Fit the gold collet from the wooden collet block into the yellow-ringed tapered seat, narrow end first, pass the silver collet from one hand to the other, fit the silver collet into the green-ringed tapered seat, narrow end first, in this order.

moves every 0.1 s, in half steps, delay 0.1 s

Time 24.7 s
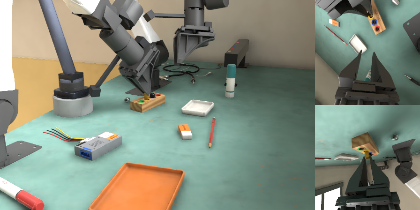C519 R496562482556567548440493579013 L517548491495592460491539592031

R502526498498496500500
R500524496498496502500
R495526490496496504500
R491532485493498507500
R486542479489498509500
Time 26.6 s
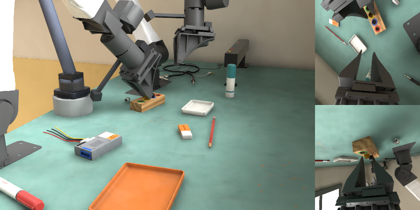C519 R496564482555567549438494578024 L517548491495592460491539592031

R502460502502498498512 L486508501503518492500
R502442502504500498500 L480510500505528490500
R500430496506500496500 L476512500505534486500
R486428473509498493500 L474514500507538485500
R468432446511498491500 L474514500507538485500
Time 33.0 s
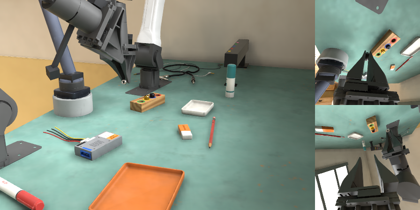C519 R480533452563547562434489574036 L485559485504598479592488464011

L501478464468518523500
L499482466470518522500
L498482470468518523500
L498482472468518523500
L498484476468518523500
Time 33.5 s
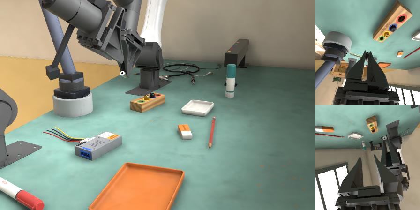C519 R480533452563547562434489574036 L485554477484589458589495454011

L496486476468518523500
L496488480466518523500
R494506498498498500500 L497488482466518523500
R493492519500496498500 L497490484466518523500
R493478543502496496500 L495492486466518521500
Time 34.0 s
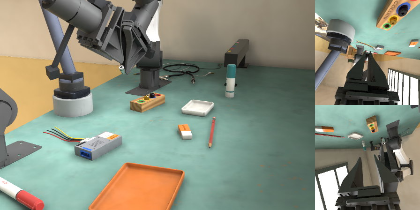C519 R479533452563547562434490574036 L484550471458568440581498442011

R485468569500492494500 L497494490469516518500
R480462582499490492500 L498494494473514516500
R483466570501490492500 L498494496479512512500
R492474547502494494500 L498496498485508509500
R498482526 L500498498490504505500
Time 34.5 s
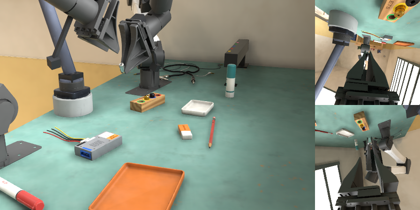C519 R475529466560547566428494570036 L483549470442547433574496433011

L500500498
hold
hold
hold
R509512507504500500500
R515534509506498498500
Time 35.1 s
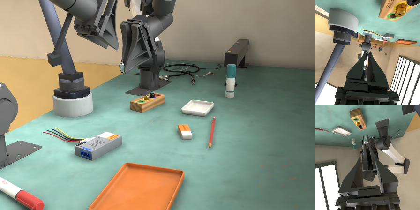C519 R475528468559546566428495569036 L483548469440544433574496432011

R517548513508496497500
R521550514508498497500
R519544517506498500500
R515538515504498500500
R513530513
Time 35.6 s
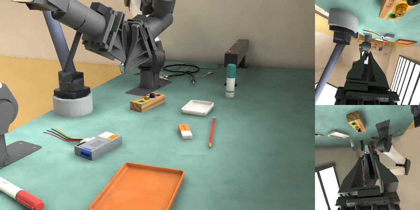C519 R479537472559541570426491567036 L483548469440544433574496432011

R509522509
R506516506
hold
hold
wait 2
R502510498498500500464
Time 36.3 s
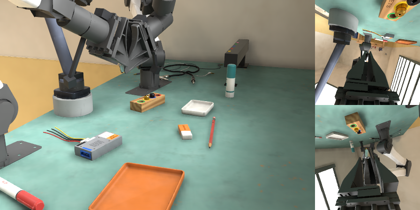C519 R480539473559540570426491567036 L483548469440544433574496432011

hold
hold
R502510498
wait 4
L498498498496502500519
hold
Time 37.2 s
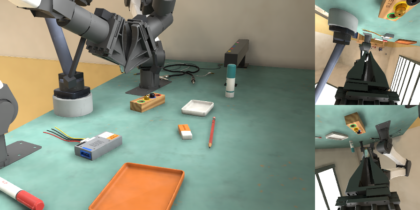C519 R480539473559540570426491567013 L483548469440544432574496433011

hold
L500500500
hold
hold
R506506498496502504500 L511498511
R512504499491504511500 L526496522496500500500
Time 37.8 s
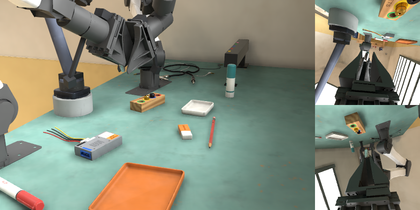C519 R480539473559540570426491567013 L483548469440543432573496432030

R526518504485508517500 L548484522496494500500
R539528513481510520500 L563464511494490498500
R545540516480510520500 L574448494490488497500
R547546516480510520500 L575444484490486495500
R543550513481510518500 L565452483492486497500
